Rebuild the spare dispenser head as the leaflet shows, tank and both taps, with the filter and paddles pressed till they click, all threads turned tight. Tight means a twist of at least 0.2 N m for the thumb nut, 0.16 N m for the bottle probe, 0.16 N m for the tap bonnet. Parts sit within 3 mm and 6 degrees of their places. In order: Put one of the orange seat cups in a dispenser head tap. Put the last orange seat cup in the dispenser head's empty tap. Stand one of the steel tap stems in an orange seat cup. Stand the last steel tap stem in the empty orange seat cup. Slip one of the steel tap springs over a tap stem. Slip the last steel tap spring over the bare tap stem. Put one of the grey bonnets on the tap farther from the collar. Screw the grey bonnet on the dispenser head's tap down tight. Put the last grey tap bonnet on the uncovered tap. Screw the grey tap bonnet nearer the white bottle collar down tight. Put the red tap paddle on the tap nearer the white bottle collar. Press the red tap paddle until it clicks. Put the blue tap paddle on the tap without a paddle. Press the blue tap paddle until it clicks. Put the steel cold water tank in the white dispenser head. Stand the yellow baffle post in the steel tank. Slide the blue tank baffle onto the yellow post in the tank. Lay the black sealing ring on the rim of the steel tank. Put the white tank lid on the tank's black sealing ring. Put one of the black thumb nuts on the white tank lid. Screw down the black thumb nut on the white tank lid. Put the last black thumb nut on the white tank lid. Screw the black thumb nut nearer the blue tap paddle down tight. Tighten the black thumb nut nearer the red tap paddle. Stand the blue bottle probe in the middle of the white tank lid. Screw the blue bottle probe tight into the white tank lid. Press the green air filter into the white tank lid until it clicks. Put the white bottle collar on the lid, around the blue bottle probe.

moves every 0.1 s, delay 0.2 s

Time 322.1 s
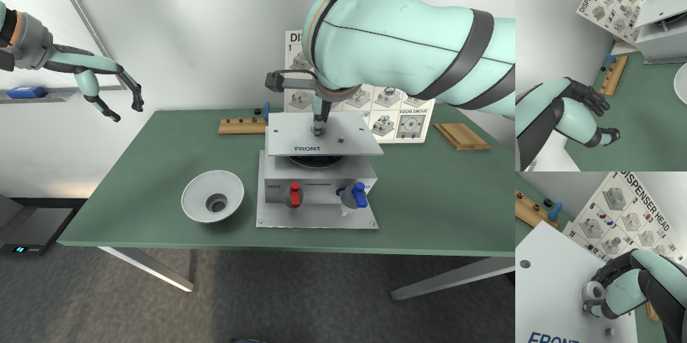C548 R527556332502600504535496594024t512519605i520556606m505557606e586526278 L435540329500600500445500417028t512481605i520441605m506440606e374524260

hold
hold
hold
R500498498
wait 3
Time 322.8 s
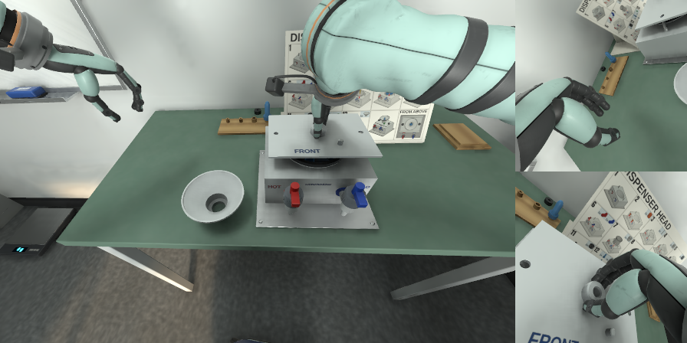C548 R526556332502600504535496594024t512519605i520556606m505557606e585526279 L435540329500600500445500417028t512481605i520441605m506440606e375524260

R500500499
R499502499501500500500
R499502499
R500502499
R501504498
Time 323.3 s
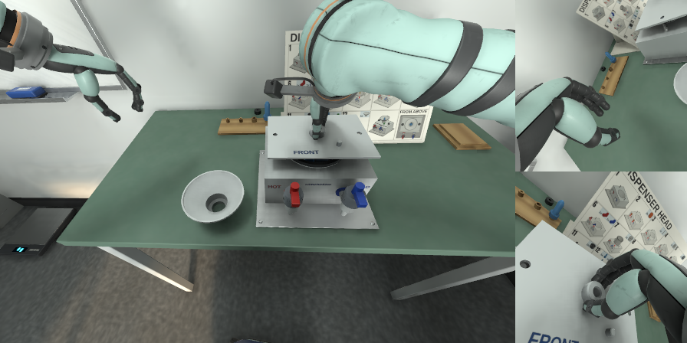C548 R526557332502600504535495594024t512519605i520556606m505557606e585527279 L435540329500600500445500417028t512481605i520441605m506440606e375524260

R501506498
R501506499t502516496
R501506499
hold
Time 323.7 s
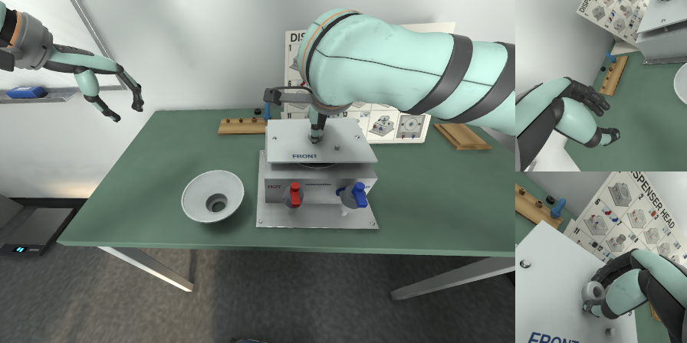C548 R526560332502600504535495594024t512519605i520556606m505557606e586529279 L435540329500600500445500417028t512481605i520441605m506440606e375524260

R500499498
hold
hold
R501499499t501512498i499493498m500493498
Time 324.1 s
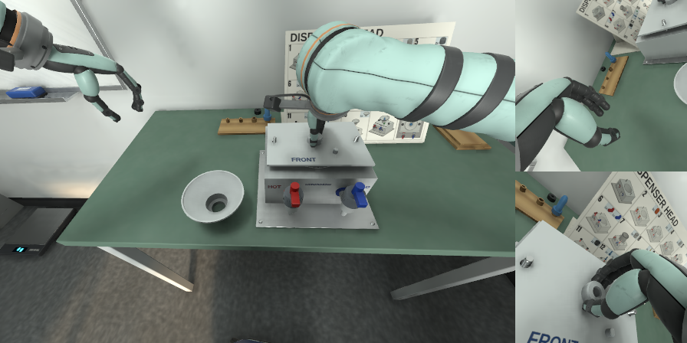C548 R526562332502600504535495594025t512519605i520556605m505556606e586529279 L435540329500600500445500417028t512481605i520441605m506440606e375524260

Rt500504499i500498499m500498499
Rt500499500i500501500m500501500
Rt500499500i500502500m500501500
Rt500498500i500502500m500502500
Rt500498500i500503500m500502500
Rt500495500i500506500m500506500
Rt501494500i500506500m500506500
hold
Rm501502500
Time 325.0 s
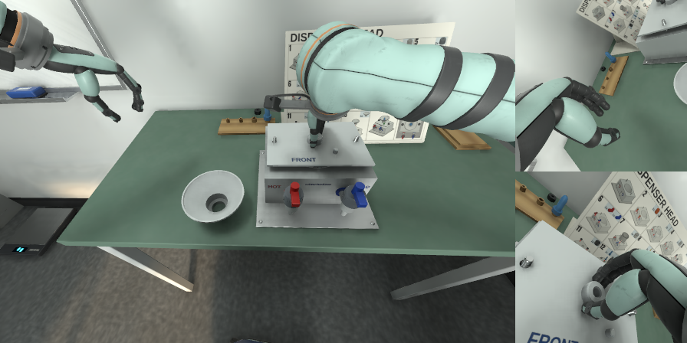C548 R526562332502600504535495594033t512515605i520561606m505562606e586529279 L435540329500600500445500417028t512481605i520441605m506440606e375524260

R501497498
R501490498
R500480499t500500499i500501500
R500472499t500502500
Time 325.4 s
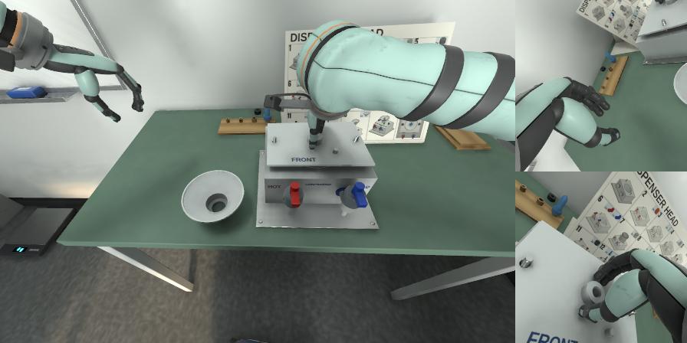C548 R526560332502600504535495594041t513511605i520564605m505565606e586528279 L435540329500600500445500417028t512481605i520441605m506440606e375524260

R501469498e495488499
R501473498
R501480499
R501488499
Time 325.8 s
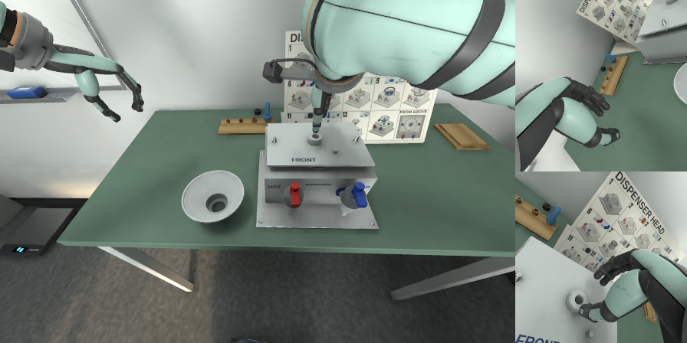C548 R526549332502600504535495594039t513513605i520565605m506565606e584522278 L435540329500600500445500417028t512481605i520441605m506440606e375524261

hold
hold
hold
B502498500
B506492500
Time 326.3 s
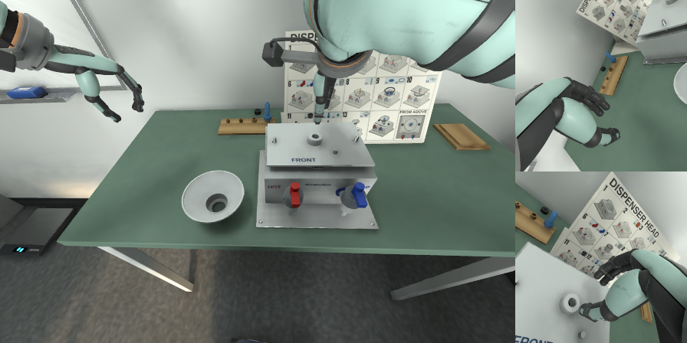C548 R526546332502600504535495594039t513513605i520565605m506565606e584521278 L435541329500600500445500417028t512481605i520441605m506440606e375524260

B513484500
B520475500
B526467500
B531461500
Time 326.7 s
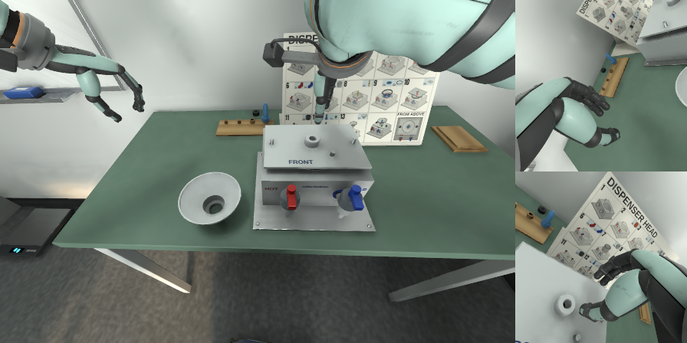C548 R527546332503600505535495594039t513513605i520565605m506565606e587521280 L436541330501600501445501417028t512481605i520441605m506440606e378525263

B536456500
B538452500
B540449500
B540449500
